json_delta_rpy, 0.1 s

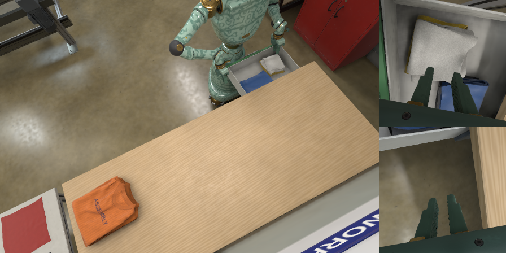R 342 -265 856, 45 7 -89, 89 0 45, 16. L 279 205 824, 24 0 -97, 96 -10 24, 28. Base. Camera 1049 -750 2189, -36 8 -93, 43 90 -9

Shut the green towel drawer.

{"left": {"position": {"x": -0.6, "y": 0.1, "z": -0.2}, "rotation": {"roll": 0.0, "pitch": 0.0, "yaw": -0.3}}}
